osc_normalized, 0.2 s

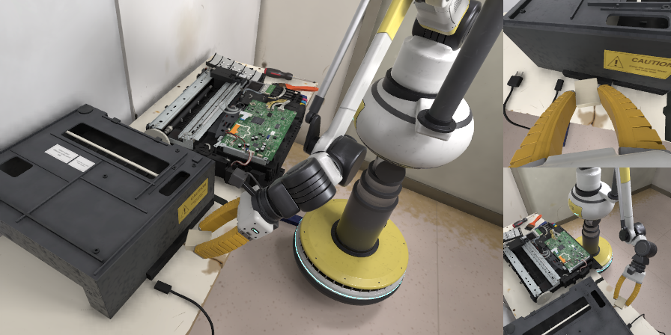R 380 637 69, 66 22 -72, 31 -95 -1, 38. Camera 186 1037 683, 20 -71 -67, -93 -35 10

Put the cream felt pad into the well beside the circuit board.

[-0.066, -0.134, 0.146, -0.011, 0.114, -0.197, 0.33]
